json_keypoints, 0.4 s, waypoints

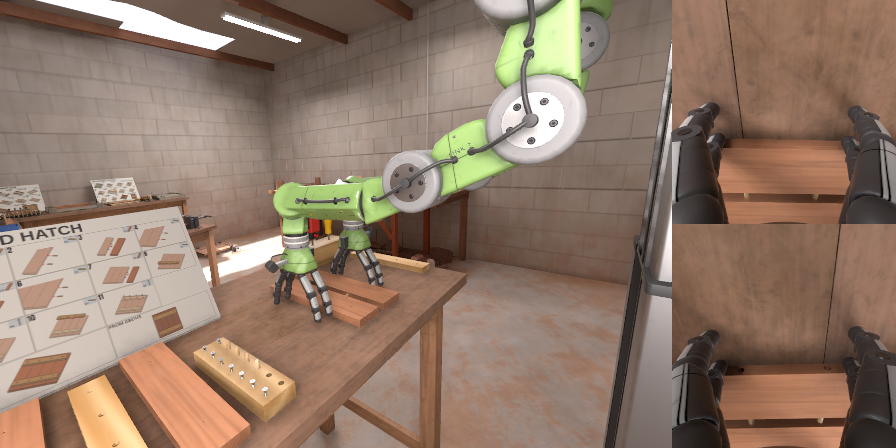R 521 4 15, 0 0 -100, -100 1 0, 126, tips 18 -74 147, 18 74 147, -18 74 147, -18 -74 147. L 524 220 17, 0 1 -100, 100 -1 0, 126, tips 18 74 147, 18 -74 147, -18 -74 147, -18 74 146. Base. Camera -6 672 364, 65 -73 -21, -75 -65 -6
{"right": {"points": [521.5, 4.1, 134.6, 594.3, 2.8, 14.4, 448.2, 4.2, 14.7], "thumb": [18.4, -73.9, 146.7], "index": [18.4, 73.8, 146.7], "middle": [-18.4, 73.9, 146.6], "ring": [-18.4, -73.8, 146.7]}, "left": {"points": [524.3, 218.8, 136.7, 597.5, 219.7, 16.8, 451.4, 220.7, 16.6], "thumb": [18.4, 73.6, 146.9], "index": [18.4, -73.9, 146.6], "middle": [-18.4, -74.4, 146.6], "ring": [-18.4, 74.0, 146.2]}, "base": [0.0, 0.0, 0.000]}

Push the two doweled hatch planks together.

{"right": {"points": [514.4, 39.4, 135.6, 587.0, 38.5, 15.3, 440.9, 39.7, 15.8], "thumb": [18.4, -73.8, 146.7], "index": [18.4, 73.6, 146.7], "middle": [-18.4, 73.6, 146.7], "ring": [-18.4, -73.6, 146.7]}, "left": {"points": [516.4, 221.5, 137.1, 589.4, 221.2, 17.1, 443.3, 222.2, 17.1], "thumb": [18.4, 74.6, 146.9], "index": [18.4, -73.7, 146.2], "middle": [-18.4, -73.6, 146.3], "ring": [-18.4, 74.0, 147.2]}, "base": [0.1, 0.0, 0.000]}
